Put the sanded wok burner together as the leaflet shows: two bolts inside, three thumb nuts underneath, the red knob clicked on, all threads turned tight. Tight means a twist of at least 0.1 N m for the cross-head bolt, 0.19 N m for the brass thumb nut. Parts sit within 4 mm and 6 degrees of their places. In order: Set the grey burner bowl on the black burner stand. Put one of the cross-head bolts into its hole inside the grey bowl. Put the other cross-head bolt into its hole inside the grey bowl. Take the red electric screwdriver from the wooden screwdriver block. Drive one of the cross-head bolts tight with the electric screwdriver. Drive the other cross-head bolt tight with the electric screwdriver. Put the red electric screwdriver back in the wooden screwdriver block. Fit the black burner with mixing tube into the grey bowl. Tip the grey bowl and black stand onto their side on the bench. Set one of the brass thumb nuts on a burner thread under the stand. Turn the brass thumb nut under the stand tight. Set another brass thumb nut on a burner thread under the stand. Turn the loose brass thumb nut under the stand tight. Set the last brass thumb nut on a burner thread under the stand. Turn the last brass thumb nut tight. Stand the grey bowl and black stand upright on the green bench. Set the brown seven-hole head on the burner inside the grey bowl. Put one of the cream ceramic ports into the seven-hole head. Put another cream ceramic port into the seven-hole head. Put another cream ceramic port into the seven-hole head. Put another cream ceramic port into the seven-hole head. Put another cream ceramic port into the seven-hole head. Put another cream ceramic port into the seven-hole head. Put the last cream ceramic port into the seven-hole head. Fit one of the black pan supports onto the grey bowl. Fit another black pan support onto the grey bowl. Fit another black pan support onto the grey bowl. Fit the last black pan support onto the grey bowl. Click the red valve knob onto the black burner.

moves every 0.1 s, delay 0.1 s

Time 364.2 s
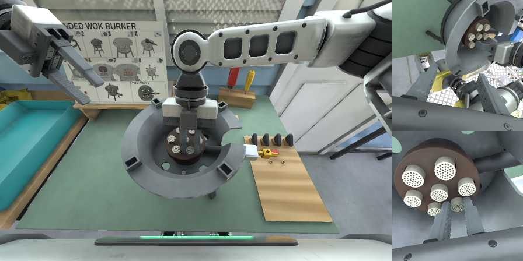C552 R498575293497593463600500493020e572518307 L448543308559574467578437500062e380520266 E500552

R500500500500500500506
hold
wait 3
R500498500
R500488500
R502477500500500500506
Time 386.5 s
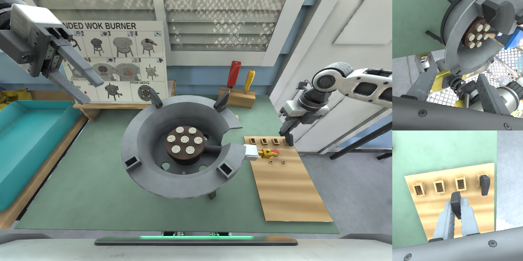C552 R587597328500600500599500510011e625530268 L448543308559574467578437500062e380520266 E500552

R466448480500477500500
R460452478499475500500
R456457477499473500500
R453460477499472500500
R451463477500470500500
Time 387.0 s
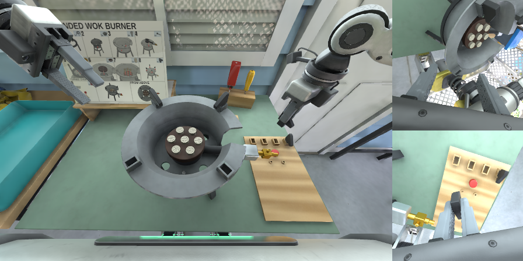C552 R567571317500600500585500553011e623521270 L448543308559574467578437500062e380520266 E500552

R449466477500469500500
R447468476499468500500e473477530
R445470476499468500500e467476532
R444472477500468501500e461476531
R443475478500468501500e456477530
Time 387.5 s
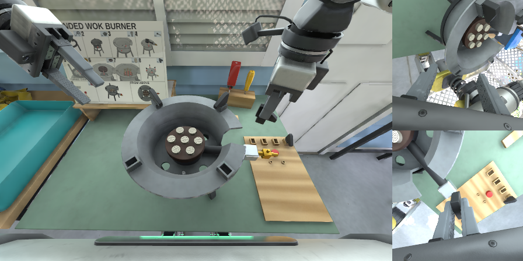C552 R539553304501600500542500591011e610510285 L448543308559574467578437500062e380520266 E500552

R442477478499468501500e449478528
R441479478499468500500e445479525
R441481478500470500500
R440483478500471501500
R439487479500472501500
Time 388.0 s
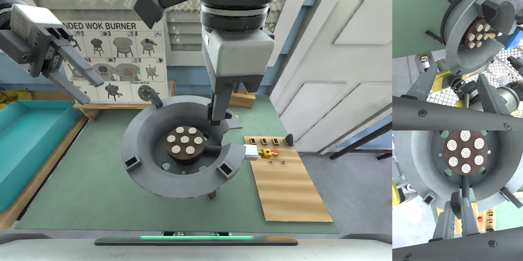C552 R509542292501600500485500599011e582499299 L448543308559574467578437500062e380520266 E500552

R439491480500474501500
R438498480500477500500e436495500
R441506481500479500500e439499496
R451518486500483501500e451507496
R465528491500487501500e466513499
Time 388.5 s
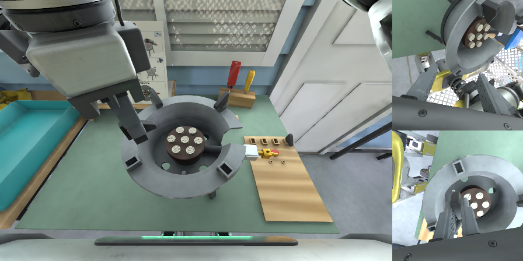C552 R477541281501600500443501582011e548495301 L448543308559574467578437500062e380520266 E500552

R481531496500492501500
R493527499
R499517501500499501500
R501506501
hold
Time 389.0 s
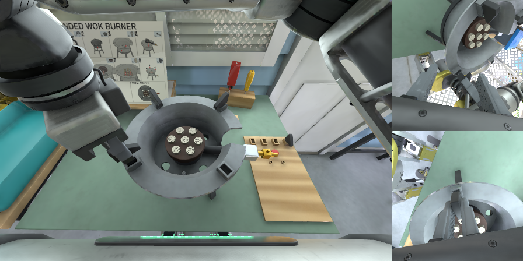C552 R469553279500600499435501576011e538502302 L448543308559574467578437500062e380520266 E500552

hold
hold
R500502500
R500504500
R500506500
R501506500
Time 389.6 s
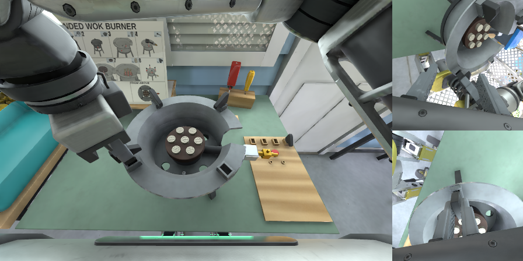C552 R470555279500600500435500576011e538503302 L448543308559574467578437500062e380520266 E500552

R501505500
R500505500
R500505500
R500505499
R500505500
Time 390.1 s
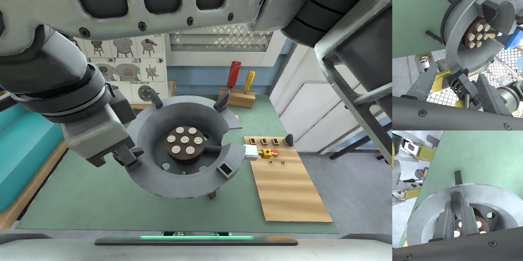C552 R470558279500600500435501576011e538504302 L448543308559574467578437500062e380520266 E500552

R500505500
R500503500
hold
hold
R500500500500500500514
hold
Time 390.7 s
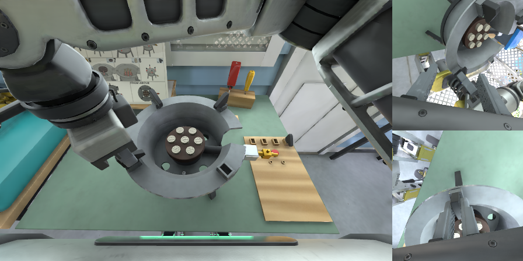C552 R470559279500600500435500576011e538505303 L448543308559574467578437500062e380520266 E500552

hold
hold
hold
hold
R500493500
R500480500
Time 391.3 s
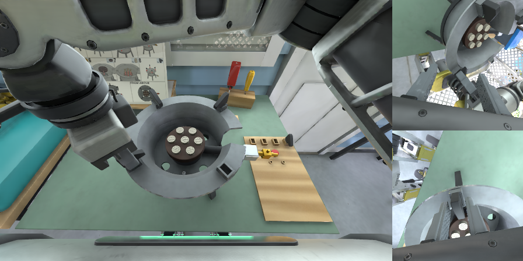C552 R470559279500600500435500576025e538505303 L448543308559574467578437500062e380520266 E500552

R504470502500502500507
R511467504500506500500e513482496
R525472510500510500500e527484499
R543481516500514500500e546491504
R555491521500519500500e558498505
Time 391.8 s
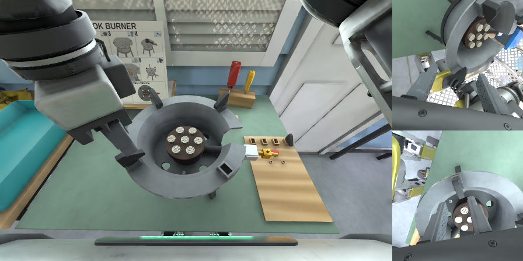C552 R475546281500600500442500581032e544498302 L448543308559573467578437500062e380520266 E500552

R561500523500522500500e564503502
R562508523500525500500e566508497
R562513523500527499500e566511491
R561516523500529499500e563513485
R561518523500530499500
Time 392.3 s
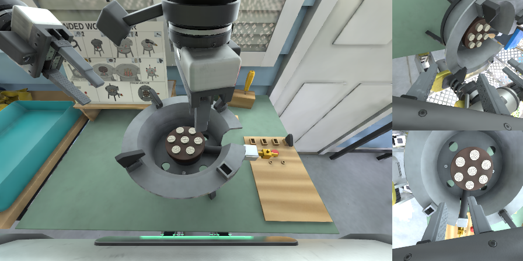C552 R506546293499600500480500598032e578500301 L448543308559574467578437500062e380520266 E500552

R560520522499531500500
R559523522500532500500
R558525522500533499500
R558525522500533499500
R557527522500533499500e535518466
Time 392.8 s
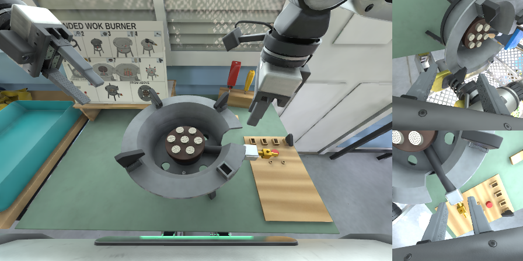C552 R538557305499600500537500593032e608511287 L448543308559573467578437500062e380520266 E500552

R556529522500532500500e530518466
R555530521500532500500e524516468
R555532520500531499500
R554533521500529499500
R553535521500528500500
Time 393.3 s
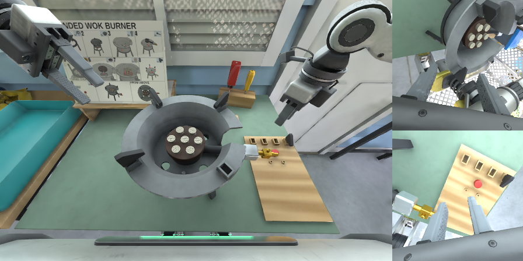C552 R568573317499600499583501556032e623520270 L448542308559574467578437500062e380520266 E500552

R551538520501526500500
R549540519501524499500
R545542517500521499500
R539545515500518500500
R527542511501513500500e498507505
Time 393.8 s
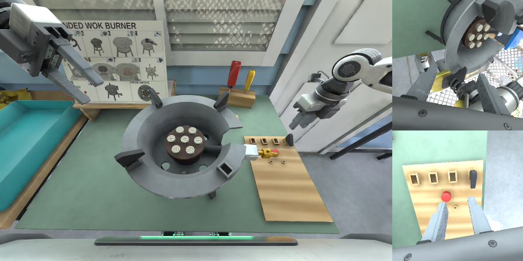C552 R595593327500600499599501512032e627528263 L448542308559574467578437500062e380520266 E500552

R513535506501507499500
R503523503
R499511501
hold
hold
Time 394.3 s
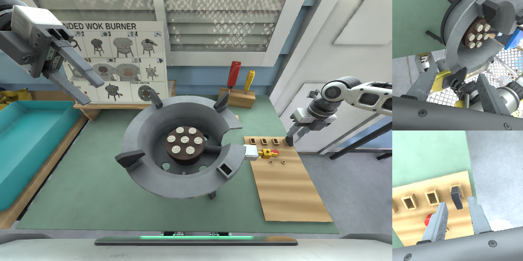C552 R603610330500600500600500499032e626531265 L448543308559574467578437500062e380520266 E500552

hold
hold
R499508500
R499517500
R499520500
R499517500
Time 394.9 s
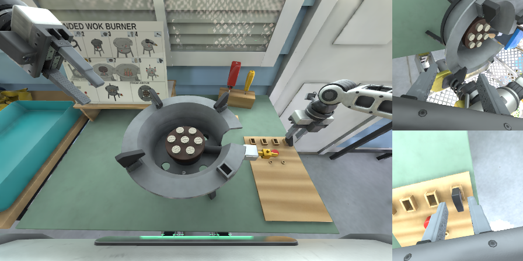C552 R602613330500600500600500499032e625532266 L448543308559574467578437500062e380520266 E500552

R500509500
R500503499
R500500500
R500500500500500501468
hold
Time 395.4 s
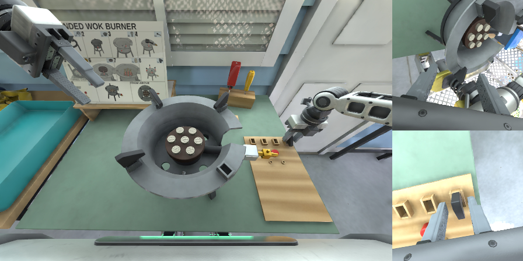C552 R602617330500600500600500499032e625534267 L448543308559574467578437500062e380520266 E500552

hold
hold
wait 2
R500487500
R499471500500498500500
R494455498500488500500
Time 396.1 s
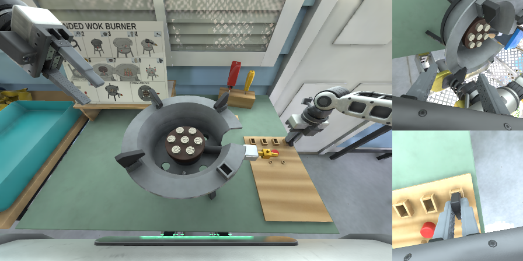C552 R602616330499600500600501499011e625534266 L448543308559574467578437500062e380520266 E500552

R488446495500475499500
R480443491500464499500
R473446487499456500500e501485495
R468451484499451500500e500486499
R466455483500448500500e499488501
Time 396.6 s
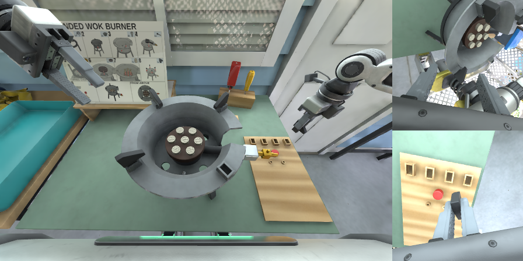C552 R594589326500600500588500547011e627527262 L448543308559574467578437500062e380520266 E500552

R465461482500447500500e498491504
R464464481499447500500e496489508
R464468480499446500500e494488511
R464471480499446500500e493489513
R463474480500447500500e491488515
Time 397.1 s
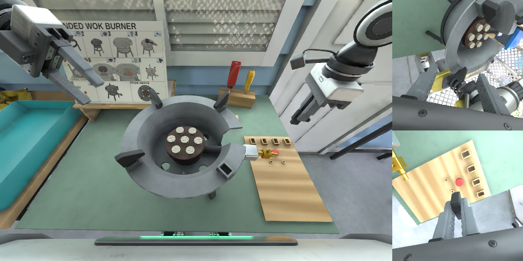C552 R576568316500600500510500599011e626521265 L448543308559574467578437500062e380520266 E500552

R463475479500447500500
R462477478499447500500
R461479477499447500500
R460482475500447500500e481485523
R458483473500447501500e476483525
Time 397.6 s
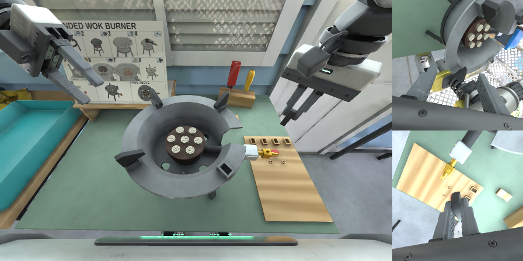C552 R556555304501600500422501563011e619514275 L448542308559574467578437500062e380520266 E500552

R455485470499447500500e470484530
R453488468499448500500e464484532
R451493466499450500500e457485533
R451497464500455501500e451487532
R456502466500464501500e451489527
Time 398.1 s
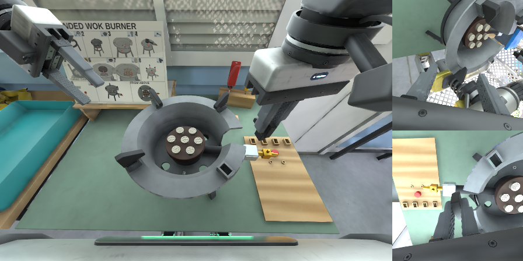C552 R532548288502600500404502472011e602505290 L448543308559574467578437500062e380520266 E500552

R464506472499473500500e456491520
R478512483499485500500e472500513
R491515493499495501500e489507507
R498511499
hold
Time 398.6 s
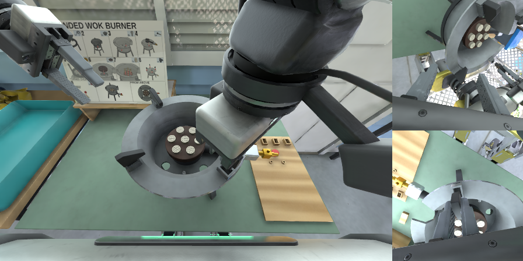C552 R517552276501600500424501435011e584503300 L448543308559574467578437500062e380520266 E500552

hold
R500499500501500500500
hold
R500500500
R501502500
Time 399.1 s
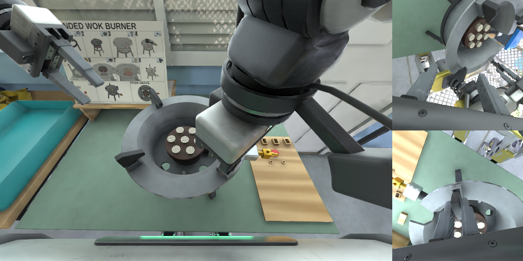C552 R516553276501600501424501435011e584504300 L448543308559574467578437500062e380520266 E500552

R501504500
R501505499
R501506499
R501506500
R500505500
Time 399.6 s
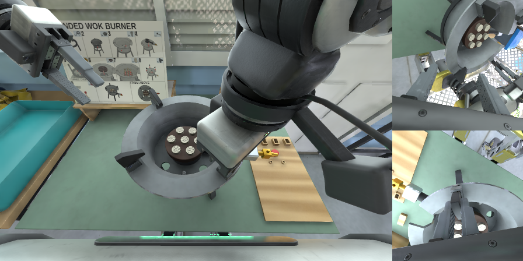C552 R517555276501600501424501435011e584505301 L448543308559574467578437500062e380520266 E500552

R500505500
R500506500
R500506500
R500505500
hold
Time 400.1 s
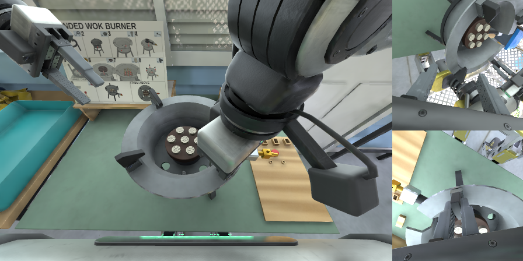C552 R517559276501600501424501435011e584507301 L448543308559574467578437500062e380520266 E500552

hold
hold
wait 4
R500500500500500500514
hold
hold
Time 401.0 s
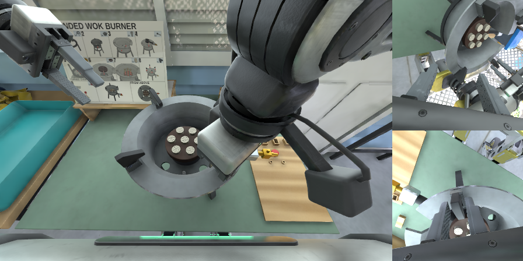C552 R517559276501600501424501435025e584507301 L448543308559574467578437500062e380520266 E500552

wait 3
R500496500
R500484500
R502476502500502500519
R507478507499504500500
R516484516499509500500
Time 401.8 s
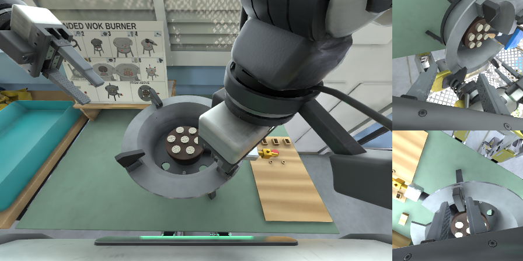C552 R518552276501600501423501436039e584504300 L448543308559574467578437500062e380520266 E500552

R528489529500517500500
R539494537500525500500
R545502539500531500500e548513471
R546510536500534500500
R544516532501535500500
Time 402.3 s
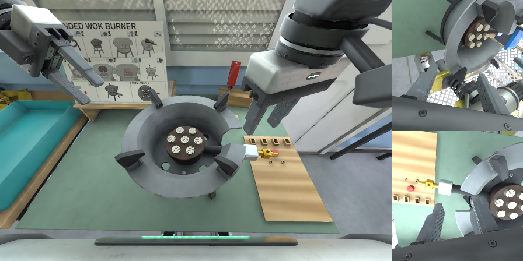C552 R535550293500600500404500472044e604509290 L448543308559574467578437500062e380520266 E500552

R541522528501536499500
R538526525500536499500
R535529522500536500500
R534531519501536500500
R532534516501536499500
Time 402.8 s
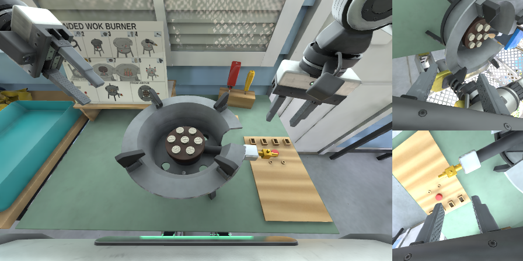C552 R556563307500600499407500538044e619519276 L448543308559573467578437500062e380520266 E500552

R531536514500535499500e512512481
R530539513500535500500e510511482
R529542511500536500500e509511483
R528546509500536500500
R527551508501535500500
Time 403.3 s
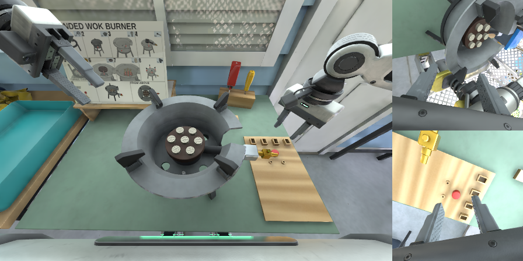C552 R573583314500600499451501587044e626526266 L448543308559574467578437500062e380520266 E500552

R525554506501532500500
R522554504500528500500
R516549503500521500500
R508539501500512499500
R502526500501505499500
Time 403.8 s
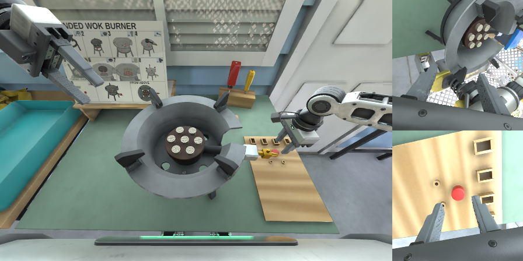C552 R584611316500600499499501600044e627533262 L448542308559574467578437500062e380520266 E500552

R500513500
hold
hold
R499499500
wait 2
R500506500
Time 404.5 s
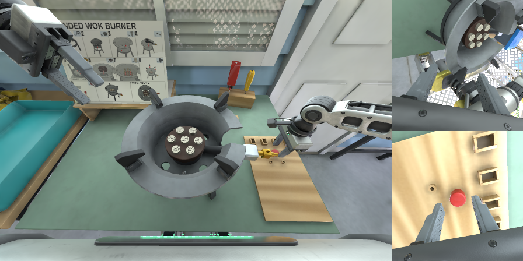C552 R584616316500600500501500600044e626535264 L448543308559574467578437500062e380520266 E500552

R499514500
R499518499
R500516500
R501511500
R500504500
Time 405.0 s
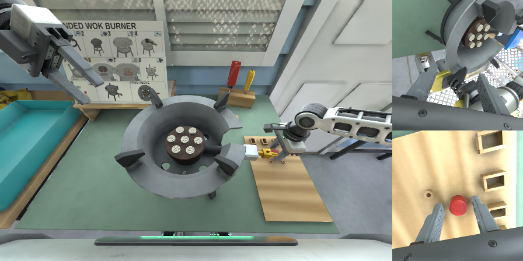C552 R584623316500600500501500600044e625537265 L448543308559574467578437500062e380520266 E500552

hold
R500500500500500500460
R500500500500500500460
R500500500500500500473
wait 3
R500487500
